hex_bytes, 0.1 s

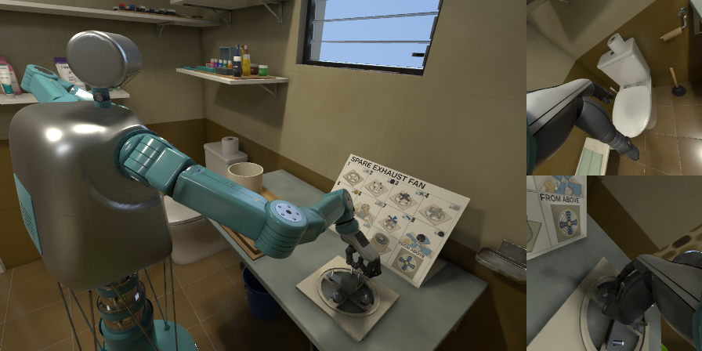R 307 579 593, 0 100 0, 65 0 -76, 7, tips 18 31 107, 18 61 108, 6 45 63. L -540 470 1222, 0 100 0, -28 0 -96, 96, tips 15 12 123, 21 -106 124, 4 -106 125. Base. Camera 627, 2 42 91, 100 -4 0

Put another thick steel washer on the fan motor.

802802815800800800FFF800800800800800800800800800800800800800800800000800800800800800800800800800800800800
